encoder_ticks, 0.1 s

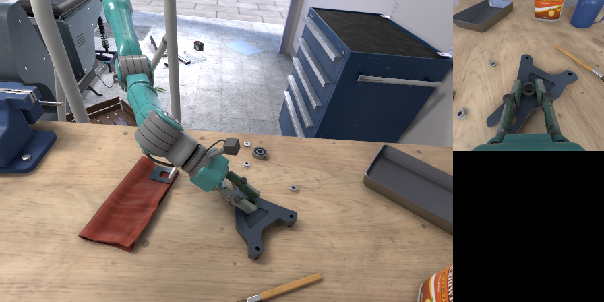R joints 23 64 42 45 -68 126, 1222 -228 1048, 75 40 -53, 47 -89 0, 27. Camera 1384 -524 1491, -46 57 -68, 72 69 9
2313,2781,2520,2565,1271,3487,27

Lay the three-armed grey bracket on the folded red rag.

2313,2786,2522,2563,1266,3493,0
